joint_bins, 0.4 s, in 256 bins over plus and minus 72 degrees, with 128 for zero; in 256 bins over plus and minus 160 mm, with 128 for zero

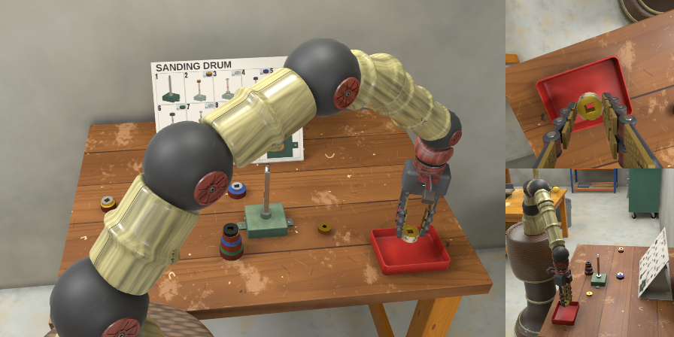R joints 46 42 23 64 0 50 -44, 534 -518 896, 0 0 -100, 3 100 0, 38. Torso joints 256. Camera -368 -258 1783, 76 10 -64, 13 -99 1

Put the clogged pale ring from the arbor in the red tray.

129 134 128 124 128 125 127 55 128
